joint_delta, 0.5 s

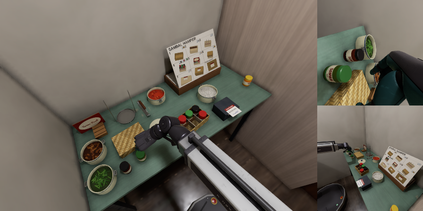R joints 11 83 23 46 -63 -121, 648 2 163, 55 -6 -84, 11 99 -1, 40, tips 15 7 122, 15 88 122, 6 36 86, -8 31 78, -18 32 70. Torso joints 699. Base. Camera 320 120 847, 49 -40 -77, -72 -68 -11

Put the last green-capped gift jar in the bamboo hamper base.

R466463518517509452499t500500500i500500500m500500500r500500499l500500500 B500500500
